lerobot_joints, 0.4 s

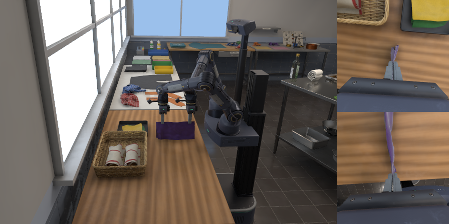R joints -56 46 -3 91 -11 58 61, 330 150 129, 0 3 -100, -1 -100 -3, 2. L joints 7 39 31 87 -42 72 37, 511 148 129, 0 3 -100, -1 -100 -3, 2. Torso joints 490. Base. Camera 616 1813 905, -8 -92 -39, -100 8 2
{"right_j1.pos": -55.7, "right_j2.pos": 45.8, "right_j3.pos": -2.6, "right_j4.pos": 91.5, "right_j5.pos": -10.5, "right_j6.pos": 57.8, "right_j7.pos": 61.1, "right_grip.pos": 2, "left_j1.pos": 7.5, "left_j2.pos": 39.5, "left_j3.pos": 30.9, "left_j4.pos": 87.1, "left_j5.pos": -42.5, "left_j6.pos": 71.7, "left_j7.pos": 36.9, "left_grip.pos": 2, "t1.pos": 489.8, "forward.pos": 0.0, "left.pos": 0.0, "turn_left.pos": 0.0}

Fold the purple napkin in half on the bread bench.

{"right_j1.pos": -50.6, "right_j2.pos": 40.1, "right_j3.pos": -1.3, "right_j4.pos": 101.6, "right_j5.pos": -9.1, "right_j6.pos": 47.0, "right_j7.pos": 56.8, "right_grip.pos": 5, "left_j1.pos": -0.8, "left_j2.pos": 43.6, "left_j3.pos": 27.6, "left_j4.pos": 85.3, "left_j5.pos": -47.0, "left_j6.pos": 75.2, "left_j7.pos": 44.1, "left_grip.pos": 4, "t1.pos": 489.8, "forward.pos": 0.0, "left.pos": 0.0, "turn_left.pos": 0.0}
